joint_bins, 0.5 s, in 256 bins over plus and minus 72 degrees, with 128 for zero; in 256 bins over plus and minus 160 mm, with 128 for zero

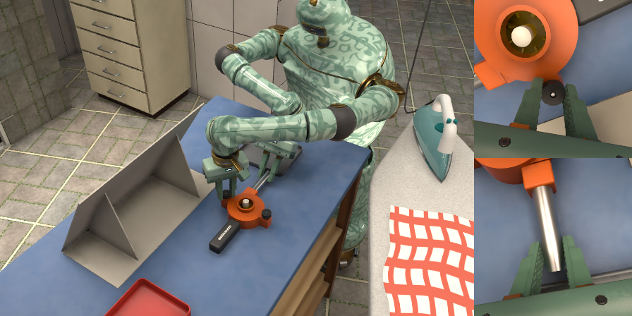R joints 124 -11 -95 85 -139 92 -125, 563 176 840, 53 19 -83, 33 -94 0, 24. L joints 130 17 -108 50 -106 111 -113, 714 186 869, 1 1 -100, 95 -31 1, 24. Torso joints 103. Base. Camera 1200 868 1722, -46 -60 -66, -79 61 0

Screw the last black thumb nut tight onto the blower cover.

128 128 128 128 128 128 128 0 128 128 127 128 130 128 109 90 128 128 128 128
